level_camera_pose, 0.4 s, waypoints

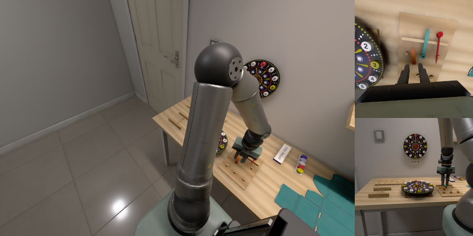R 317 620 314, -3 100 -4, 82 0 -58, 23. Base. Camera 672, 0 72 70, 100 0 0
R579655328497600496582500442023 B500500500

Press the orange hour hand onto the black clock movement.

R579659328
